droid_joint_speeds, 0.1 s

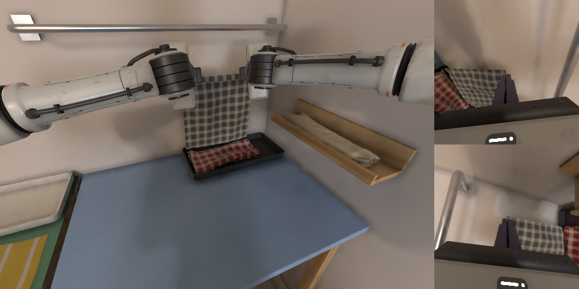R joints 115 12 -117 65 42 -48 -8, 808 -110 291, 97 -7 -23, -24 -10 -97, 3. L joints 101 22 -87 88 27 -75 -8, 721 90 296, 97 8 -25, 24 9 97, 2. Torso joints 197. Base. Head 0 32. Camera 160 0 427, 85 0 -53, 0 -100 0

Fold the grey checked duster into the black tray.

[0.02, 0.06, 0.00, 0.14, 0.01, -0.05, 0.02, 0.99, -0.02, 0.01, -0.01, 0.09, -0.03, -0.06, 0.05, 1.00, 0.000, 0.000, 0.000, 0.00, 0.00, 0.00]
